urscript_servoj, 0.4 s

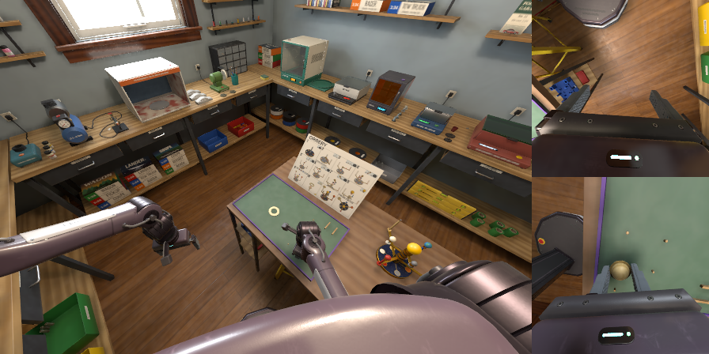R joints -15 -3 3 92 11 -77 120, 360 -239 41, -1 0 -100, 72 -70 0, 38. L joints 76 42 -113 87 -57 -9 135, 458 234 139, 0 0 -100, 0 100 0, 110. Torso joints 925. Base. Camera 131 -20 854, 64 -17 -75, -26 -97 0
servoj([-0.2535, -0.0576, 0.0470, 1.6026, 0.1917, -1.3447, 2.0951]) # right
rq_move(168) # right
servoj([1.3245, 0.7362, -1.9755, 1.5218, -0.9892, -0.1572, 2.3476]) # left
rq_move(0) # left
set_torso([0.925])
set_base([0.000, 0.000, 0.0000])

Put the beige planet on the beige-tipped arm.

servoj([-0.2761, -0.0531, 0.0884, 1.7296, 0.2175, -1.4491, 2.0852]) # right
rq_move(191) # right
set_base([0.000, 0.000, 0.0001])
